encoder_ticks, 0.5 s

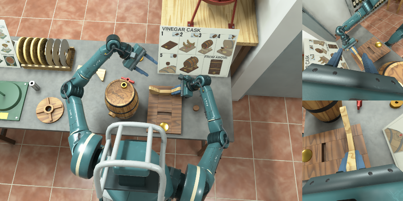R joints 57 16 -48 64 -95 86 -71, 542 -29 68, -14 62 -77, 97 25 2, 18. L joints 77 38 -48 86 -67 85 -80, 509 98 330, 0 -79 -61, -77 39 -50, 60. Torso joints 418. Base. Camera -23 -76 1377, 34 11 -93, 31 -95 0
2695,2233,1505,2774,962,3028,1235,18,2926,2484,1505,3024,1287,3014,1133,60,418,0,0,2048

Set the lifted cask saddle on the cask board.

2682,2222,1520,2722,993,3025,1192,0,2926,2484,1505,3025,1287,3014,1133,60,418,0,0,2048
